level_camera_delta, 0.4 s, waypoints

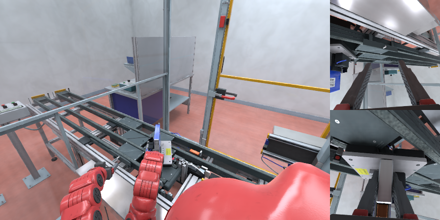R -42 606 610, 2 65 76, -100 1 1, 25. L -259 537 480, -10 56 82, -99 0 -12, 56. Head -55 27. Camera 706, 0 46 89, 100 0 0

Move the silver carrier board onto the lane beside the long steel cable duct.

R501504500500501501533 L500500500 E500501
